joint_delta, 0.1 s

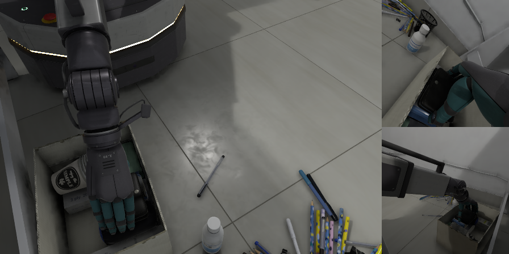R joints 16 68 145 -7 -31 -3, 712 -196 109, -4 -14 -99, 98 -20 -1, 93, tips 15 -12 121, 21 103 119, 4 101 123, -13 102 120, -28 96 102. Torso joints 41. Camera 992 -187 622, -56 31 -77, 51 86 -2

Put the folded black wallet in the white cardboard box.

R500499501499500500500t500499499i500500500m500500500r500500500l500501500
